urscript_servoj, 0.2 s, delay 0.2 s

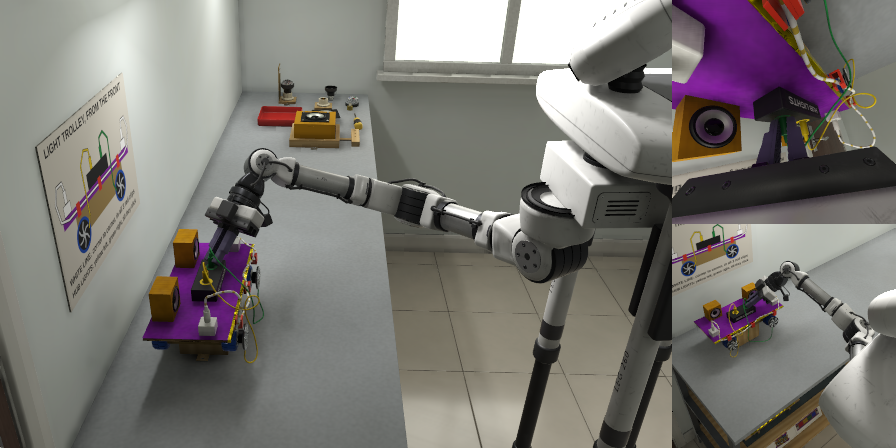R joints 64 78 -67 75 -71 75 131, 867 -172 176, 44 62 -65, -82 58 0, 10. Torso joints 641. Base. Camera 724 983 868, -8 -88 -47, -100 8 2
servoj([1.1243, 1.3638, -1.1767, 1.3006, -1.2457, 1.3029, 2.2845])
rq_move(232)
set_torso([0.641])
set_base([0.000, 0.000, 0.0000])

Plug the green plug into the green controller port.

servoj([1.1196, 1.3784, -1.1820, 1.2961, -1.2464, 1.3171, 2.2990])
rq_move(200)
